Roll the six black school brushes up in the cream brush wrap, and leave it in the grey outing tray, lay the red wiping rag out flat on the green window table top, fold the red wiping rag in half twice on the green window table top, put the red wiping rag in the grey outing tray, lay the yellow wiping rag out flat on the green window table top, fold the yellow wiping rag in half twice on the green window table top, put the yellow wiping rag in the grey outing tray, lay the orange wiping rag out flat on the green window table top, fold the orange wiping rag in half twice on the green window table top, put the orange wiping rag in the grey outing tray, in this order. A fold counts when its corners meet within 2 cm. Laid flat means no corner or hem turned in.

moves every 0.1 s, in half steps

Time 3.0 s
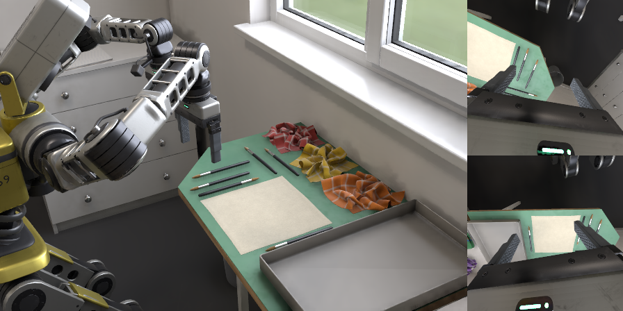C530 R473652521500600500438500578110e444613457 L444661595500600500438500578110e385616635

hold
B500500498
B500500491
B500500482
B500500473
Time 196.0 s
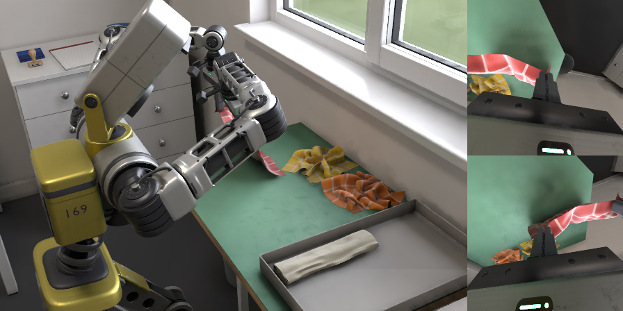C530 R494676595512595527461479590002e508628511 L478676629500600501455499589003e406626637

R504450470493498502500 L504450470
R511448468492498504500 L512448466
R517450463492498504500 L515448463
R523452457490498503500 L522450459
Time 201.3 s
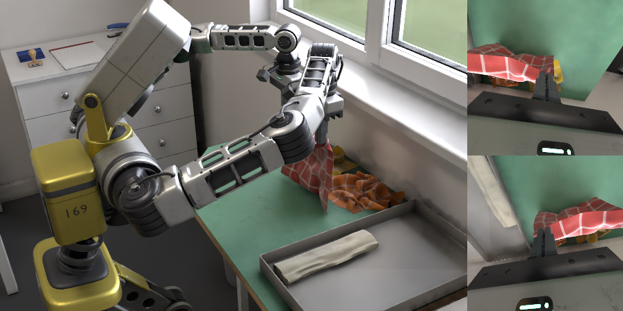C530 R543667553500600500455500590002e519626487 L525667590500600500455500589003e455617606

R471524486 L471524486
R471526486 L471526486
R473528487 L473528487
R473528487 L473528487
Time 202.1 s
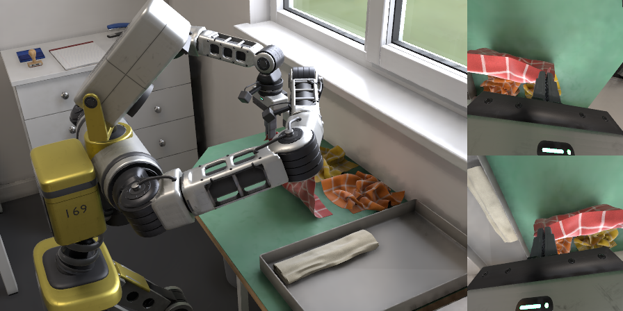C530 R531679547500600500456500590002e523630476 L513679584500600500455500589003e448617615

R473528487 L473528487e489496509
R473528487 L473528487
R473528487 L472528488
R473528487 L473528487
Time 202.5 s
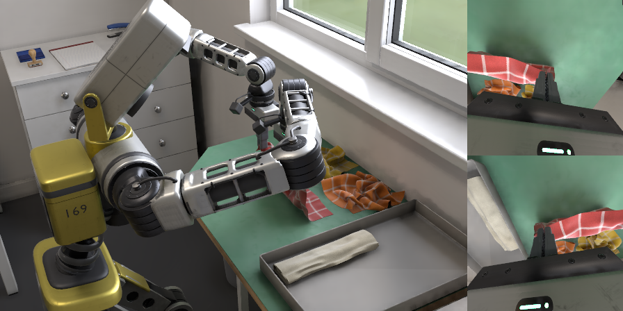C530 R525685545500600500456500590002e523632473 L507685581500600500455500589003e446617617

R473528487 L473528487
R473530487e501504490 L475528487
R473528487 L474528489
R473526487 L473528487
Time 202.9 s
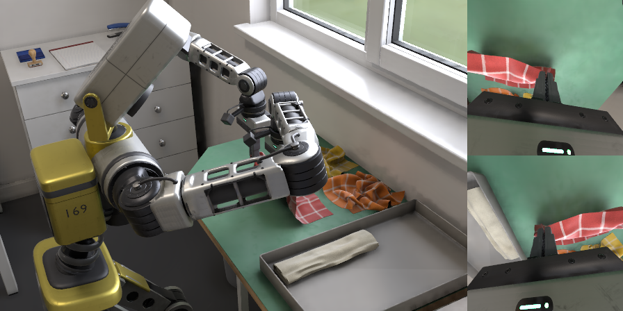C530 R519691542500600500456500590002e524633470 L502691578500600500455500589003e445618618

R473528487 L473528487
R475528487 L473528487
R473528487 L473528487
R473528487 L473528487e497498501
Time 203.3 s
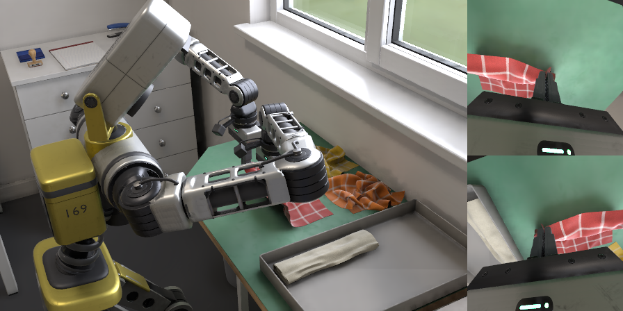C530 R514697539500600500456500590002e525636468 L496697575500600500455500589003e444619620

R473528487 L473528487
R471526486 L471526486
R471526486 L471526486
R471526486 L471526486
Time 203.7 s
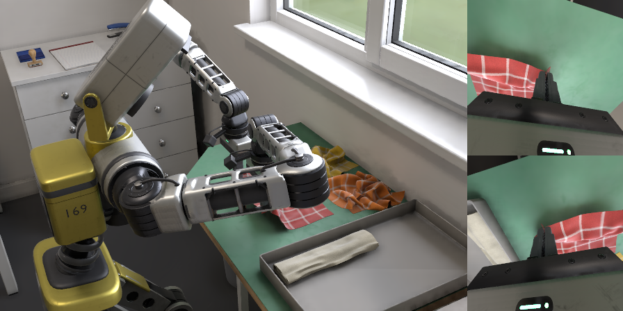C530 R508702536500600500456500590002e525638466 L490703572500600500455500589003e444619620

R471524486 L471526486
R469524485 L471524486
R469524485e500502500 L471524486
R469522485 L469522485
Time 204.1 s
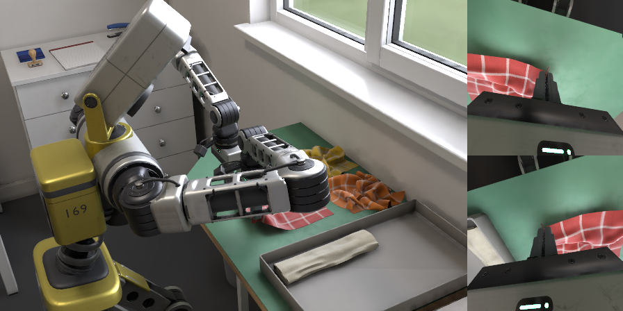C530 R501708533499600500456500590002e525640466 L484708569500600500455500589003e444621620

R469520485 L467520485
R467520485 L467520485e504496493
R467518485 L467518485
R467514485 L470514483
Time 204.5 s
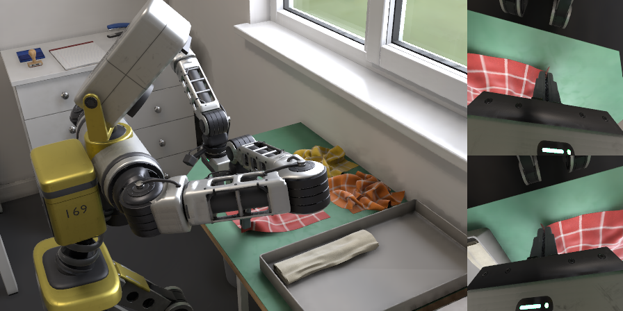C530 R495712530500600500456500590002e525641466 L477712566500600500455500589003e445620619

R478512490 L481512487
R492512499 L494512492
R498512506 L501510496
R498510506 L501510496
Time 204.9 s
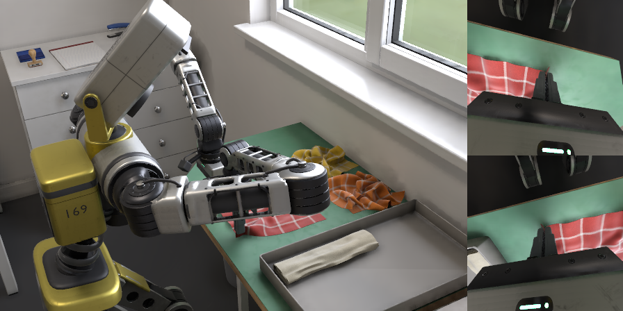C530 R492715529499600500456500590002e526643467 L474715564500600500455500589003e447621618

R498510506 L502512494
R499510504 L504512495
hold
R497502501
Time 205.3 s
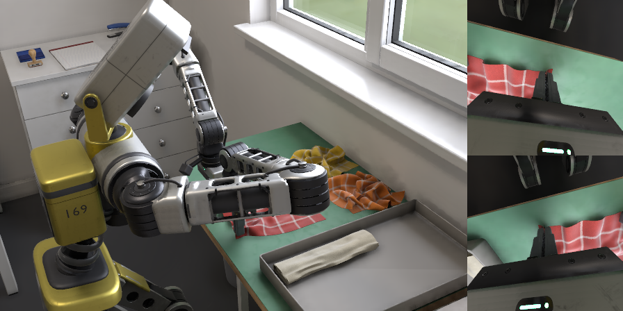C530 R491716530499600500456500590002e526644469 L475717563500600500455500589003e449622617

hold
R500500500
hold
R500504500 L500504500
R500508500 L500508500
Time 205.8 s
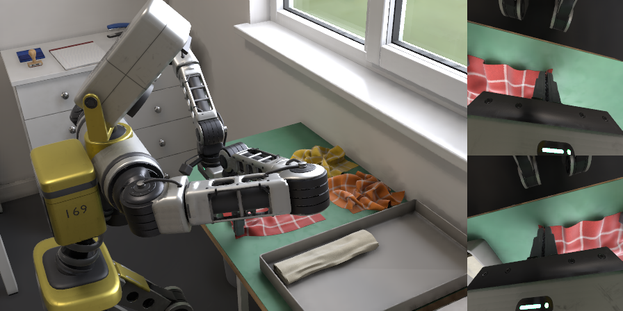C530 R491717530499600500456500590002e526644469 L475717563500600500455500589003e449622617

R500510500 L500510500
R503508499500500500511 L499508502500500500510
R504504493 L496504507
R506502487500500500507 L492504512500500500515
